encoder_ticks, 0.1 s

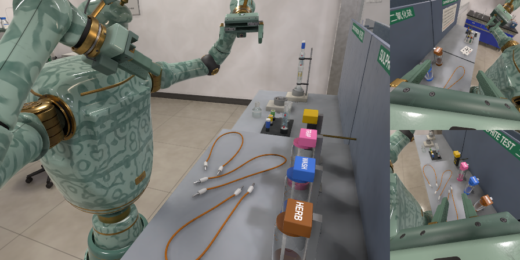R joints 102 57 -33 131 -94 97 -26, 324 -133 521, 37 72 -59, 93 -23 29, 32. L joints 86 64 -26 99 -83 108 -59, 419 269 538, 20 -87 -45, -97 -23 -1, 110. Torso joints 325. Base. Camera 648 -618 643, -38 83 -42, 92 40 -5
3212,2691,1673,3539,981,3150,1753,32,3025,2780,1748,3169,1104,3272,1373,110,325,0,0,2048

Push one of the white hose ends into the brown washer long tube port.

3171,2649,1610,3578,912,3109,1807,32,3046,2776,1722,3109,1083,3311,1311,110,325,0,0,2048
